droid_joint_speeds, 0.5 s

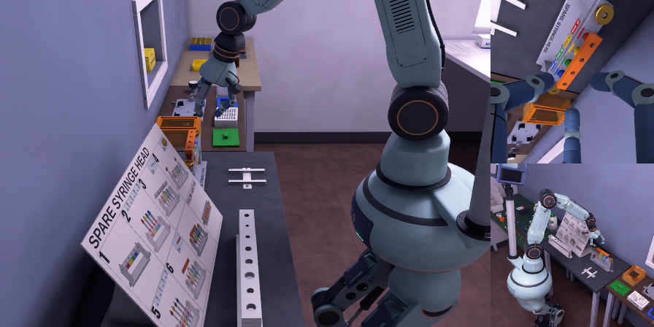R joints 24 8 115 8 31 -28, 442 -196 1039, 31 -12 -94, 95 -1 31, 43, tips 0 -29 147, 25 15 146, -26 15 146. Torso joints 273. Base. Camera 401 823 1452, -5 -87 -49, -100 5 1

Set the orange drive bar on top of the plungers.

done
